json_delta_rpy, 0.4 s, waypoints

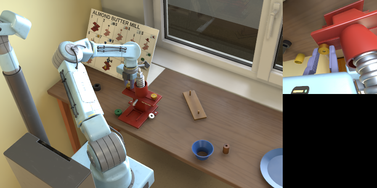R 512 247 125, -12 1 -99, -9 -100 0, 27. Camera -475 -620 1295, 56 46 -68, 58 -81 -7

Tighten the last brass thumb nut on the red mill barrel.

{"arm": {"position": {"x": -2.6, "y": 1.7, "z": -1.0}, "rotation": {"roll": 0.0, "pitch": 0.1, "yaw": -17.4}, "grip": 0.00}}
